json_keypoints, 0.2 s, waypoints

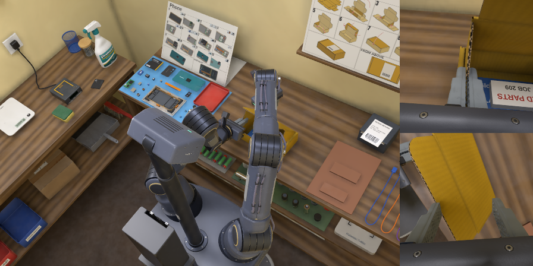R 506 12 241, 16 9 -98, 91 -39 11, 66. L 498 125 98, 91 -7 -41, -8 -100 1, 2. Base. Camera -317 -519 1511, 38 44 -81, 60 -79 -15
{"right": {"points": [487.2, 1.8, 358.7, 467.2, 29.3, 235.9, 545.8, -4.3, 245.7]}, "left": {"points": [389.1, 133.7, 147.0, 497.4, 114.0, 98.0, 499.1, 135.8, 97.8]}, "base": [0.0, 0.0, 0.000]}

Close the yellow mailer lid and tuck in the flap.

{"right": {"points": [509.7, 25.8, 339.2, 467.4, 30.5, 219.0, 553.0, 21.8, 219.4]}, "left": {"points": [389.6, 133.2, 146.7, 498.0, 114.1, 97.8, 499.6, 134.1, 97.6]}, "base": [0.5, 0.4, 0.000]}
